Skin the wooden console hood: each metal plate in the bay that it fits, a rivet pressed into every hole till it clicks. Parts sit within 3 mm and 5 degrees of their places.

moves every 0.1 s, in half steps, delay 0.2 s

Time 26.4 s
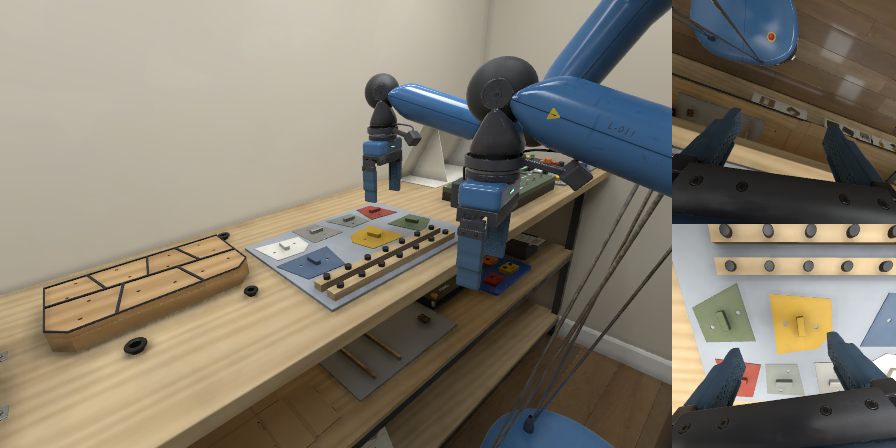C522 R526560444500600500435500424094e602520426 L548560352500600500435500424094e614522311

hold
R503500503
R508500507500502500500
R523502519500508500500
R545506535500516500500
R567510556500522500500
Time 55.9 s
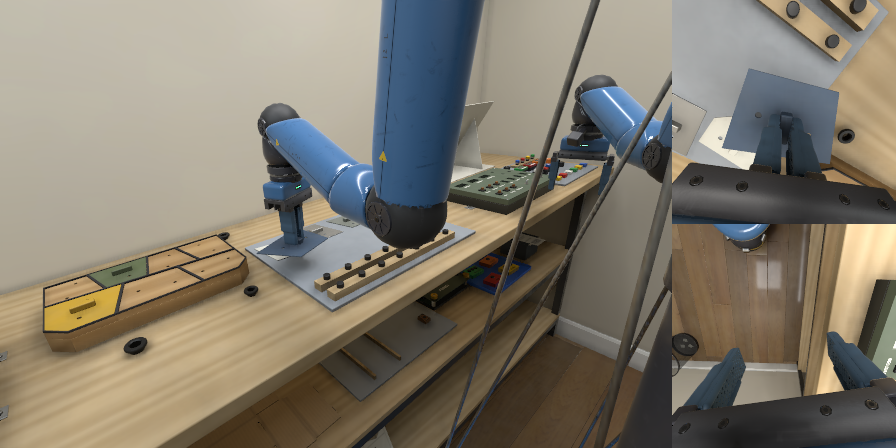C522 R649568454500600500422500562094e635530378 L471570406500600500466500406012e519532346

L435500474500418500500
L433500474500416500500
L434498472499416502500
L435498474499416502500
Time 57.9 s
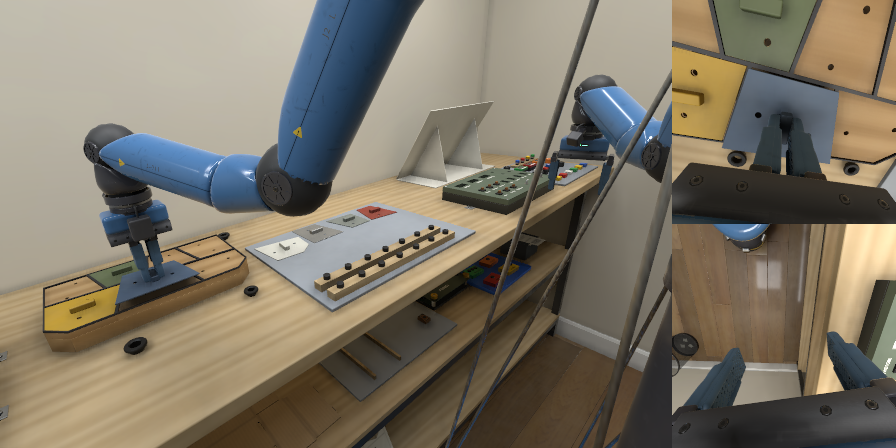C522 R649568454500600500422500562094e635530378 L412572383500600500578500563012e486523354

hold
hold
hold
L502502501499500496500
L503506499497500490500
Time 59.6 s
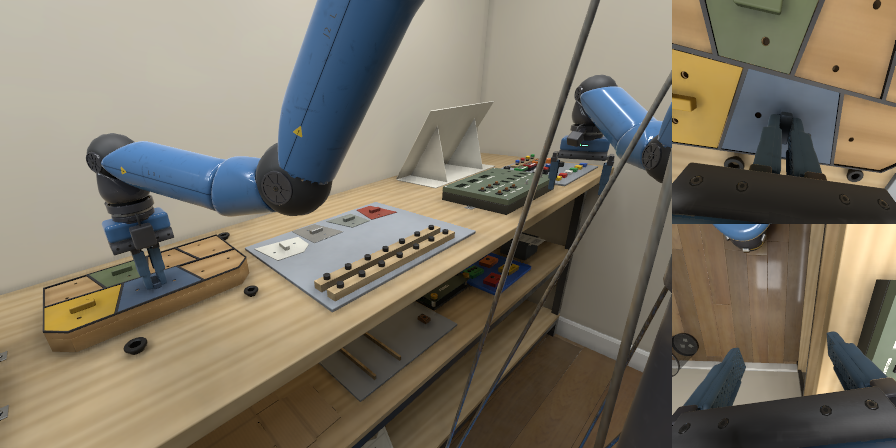C522 R649568454500600500422500562094e635530378 L412576383500600500578500562012e485523354

hold
L500500500500500500500
L500502500500500500510
hold
L500500500
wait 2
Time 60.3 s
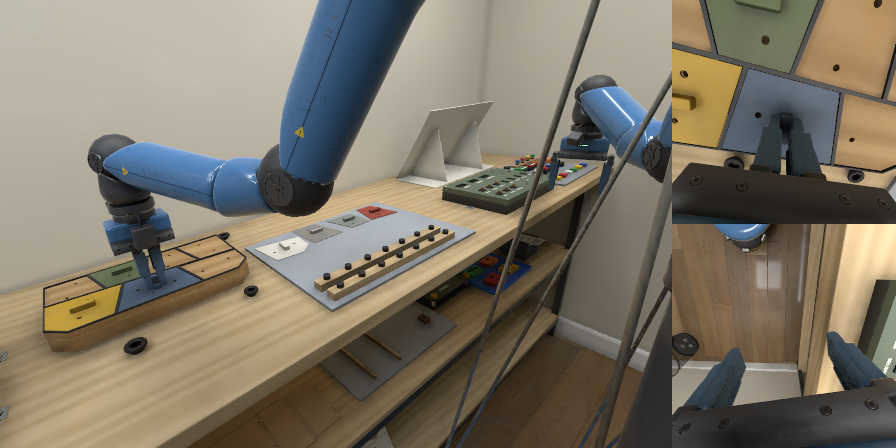C522 R650568454500600500422500562094e635530378 L412576383500600500578500562022e486523354

hold
L500492500
L502486501500500500508
L508478507500502500500
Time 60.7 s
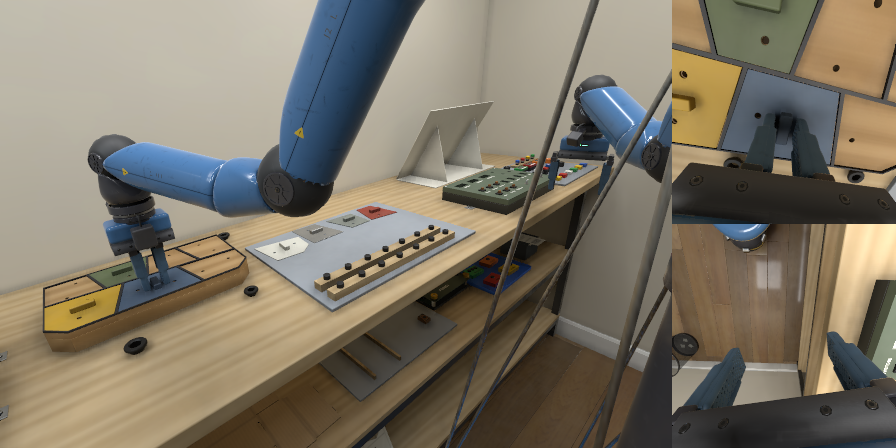C522 R649568454500600500422500562094e635530378 L412576383500600500578500562022e486523354

L518474515500508500500
L538480535500518500500
L563492557500526500500
L585500575500534500500
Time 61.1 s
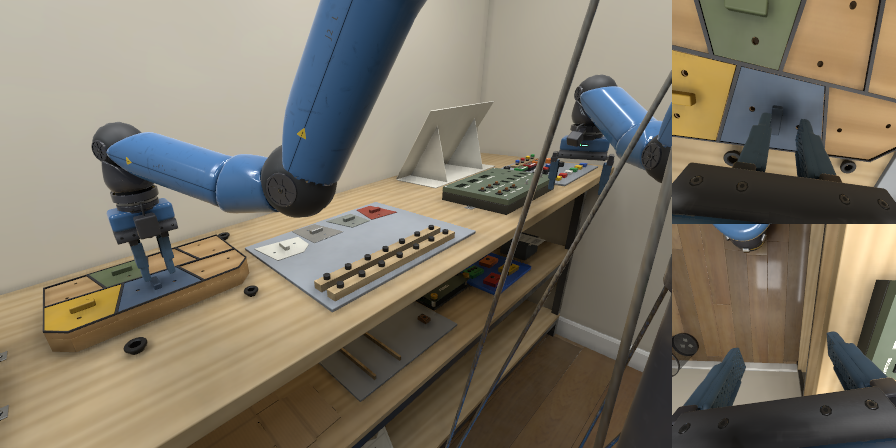C522 R649568454500600500422500562094e635530378 L415571386500600500581500559030e487523354

L598500588500542500500
L603500592501544498500
L603500592501544498500
L603500592501544498500
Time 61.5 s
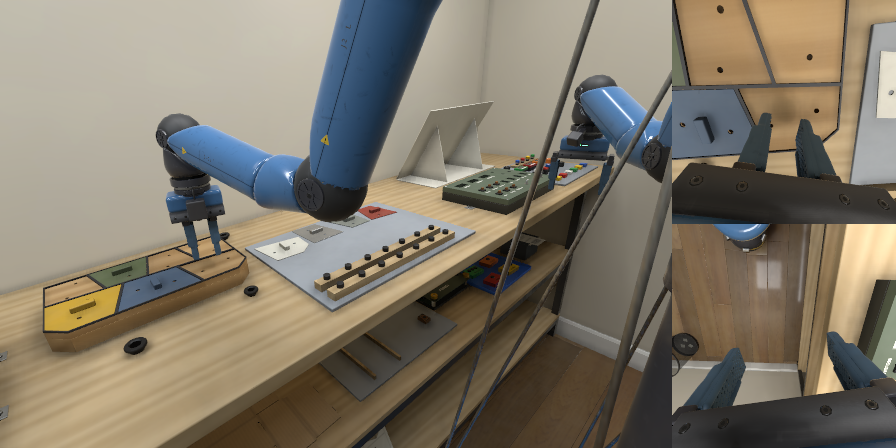C522 R650568454500600500422500562094e635530378 L434571403499600500594501534030e497527357

L602500594501544498500
L604500595501544498500
L604500595500544500500
L604498595502544501500
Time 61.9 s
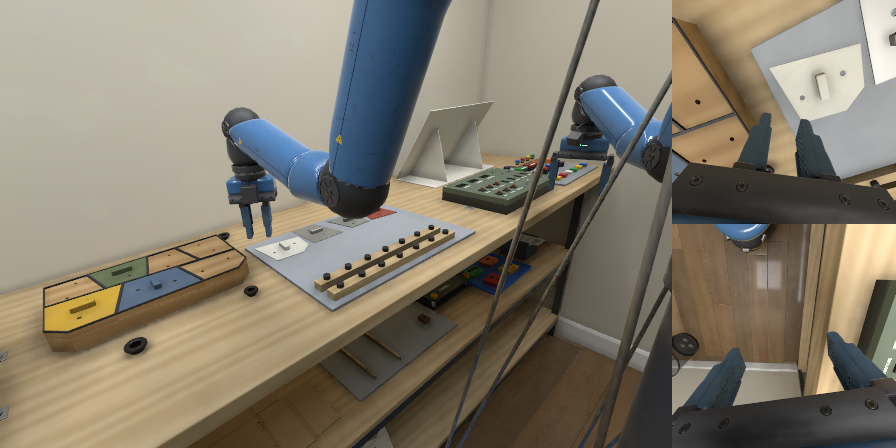C522 R649568454500600500422500562094e635530378 L457571423500600499600500502030e505528361

L604498595503544499500
L604500595501544498500
L601500596501544498500
L601500596501544498500
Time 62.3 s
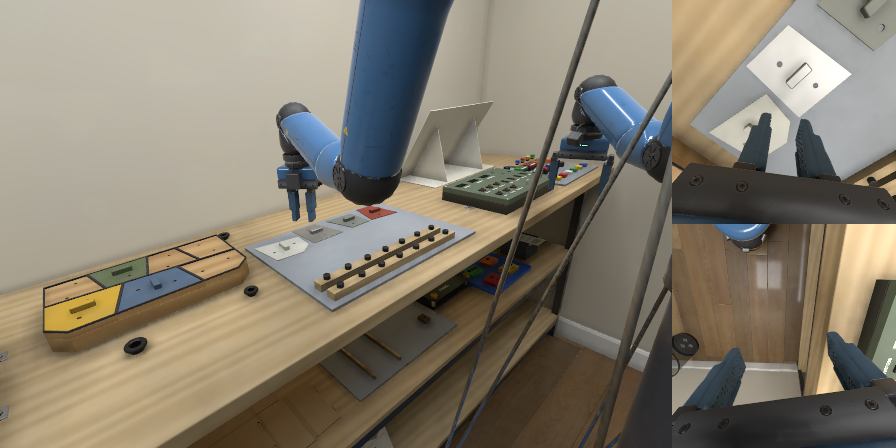C522 R649568454500600500422500562094e635530378 L480571443499600500595500468030e510526369

L604498595501544498500
L604498595503544499500
L602500594503542499500
L592504586501538498500
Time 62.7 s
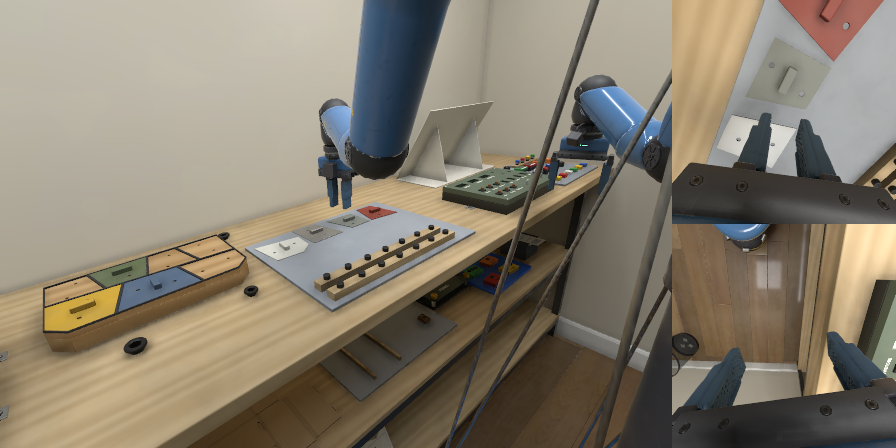C522 R649568454500600500422500562094e635530378 L503571464500600499579500439030e515520384

L579512575500534500500
L556524552502524501500
L533528531503514499500
L514522516
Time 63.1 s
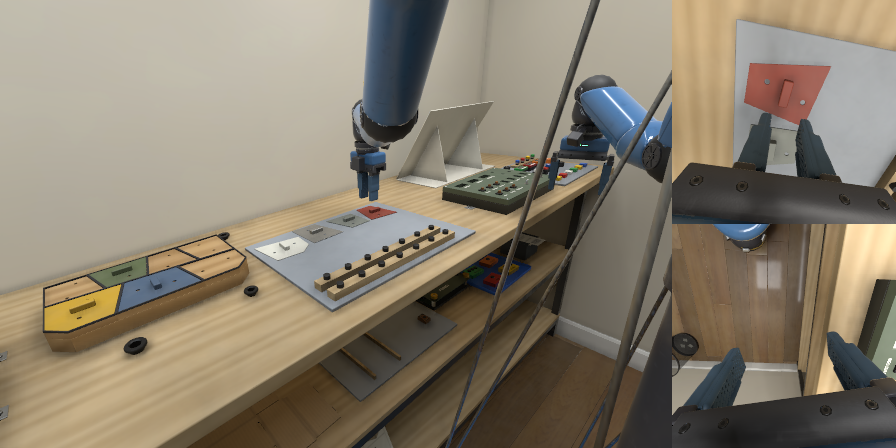C522 R650568454500600500422500562094e635530378 L522573481499600499559500420030e523509400

L501510504503502499500
hold
L498500499
L499498502500500500500
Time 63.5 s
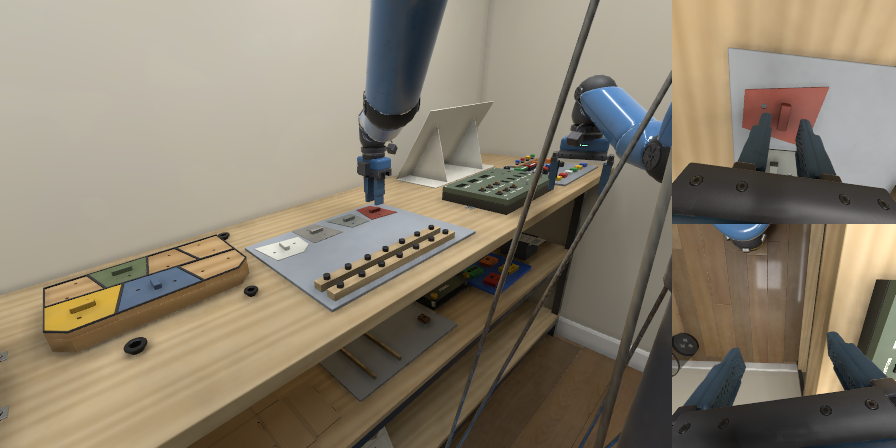C522 R649568454500600500422500562094e635530378 L525578484500600500556500417030e525504405

hold
hold
L500512500
L500522500
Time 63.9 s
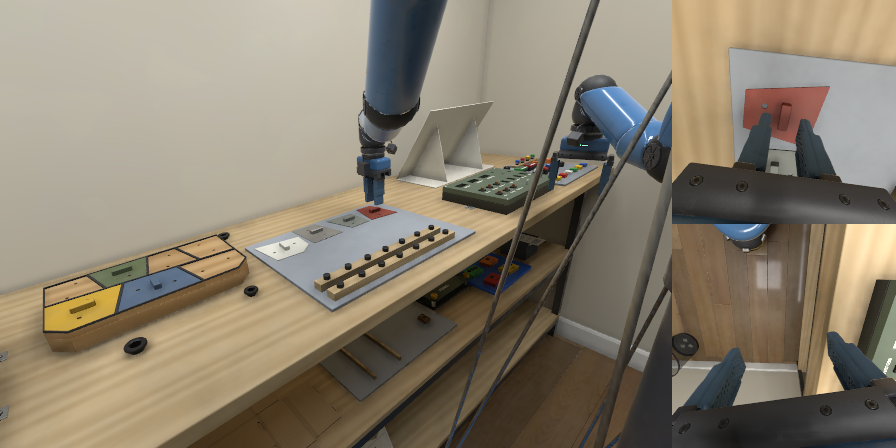C522 R650568454500600500422500562094e635530378 L525577484500600500556500417030e524504405

L500528500
L502526501500502500470
L502516501
L500506500
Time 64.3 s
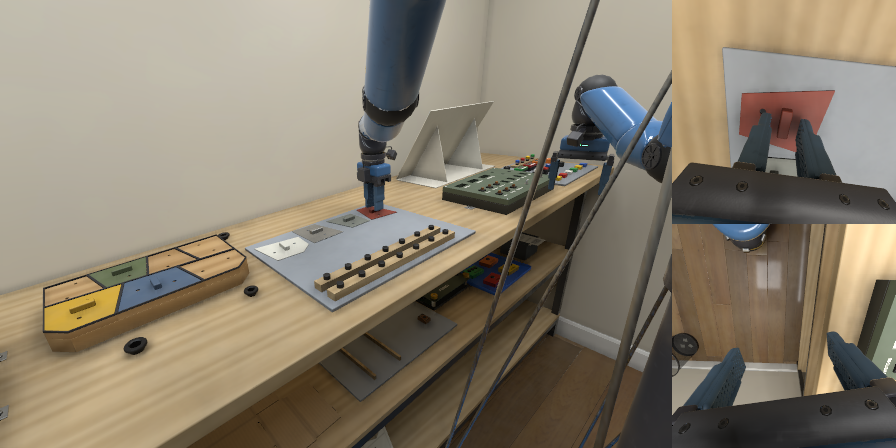C522 R649568454500600500422500562094e635530378 L525582484500600500556500417030e525502407

L500502500
hold
hold
hold
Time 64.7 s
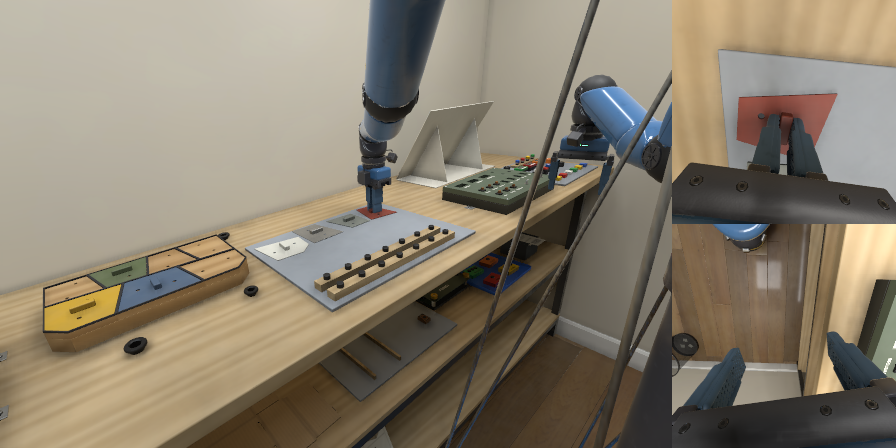C522 R649568454500600500422500562094e635530378 L525584484500600500555500417012e525501408

hold
L500494500
L498484499
L499466497
L496450494
L481444487
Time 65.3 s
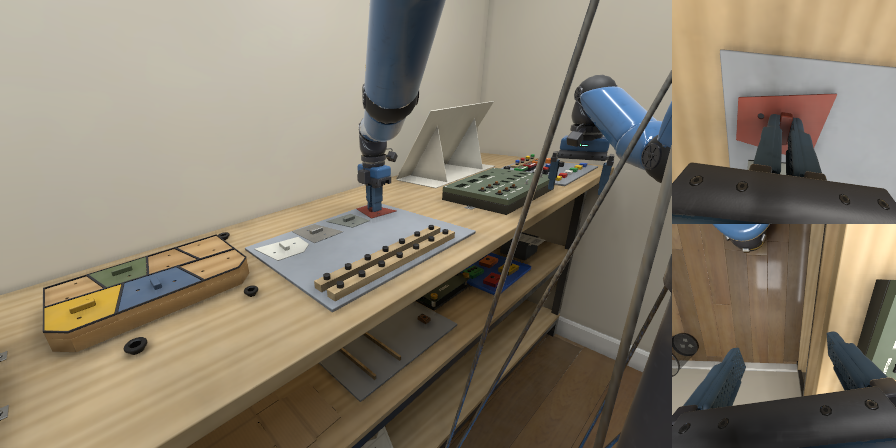C522 R649568454500600500422500562094e635530378 L525583484500600500555500417012e525502407

L460450475
L435468457498498499500
L412486443
L398498434500498500500
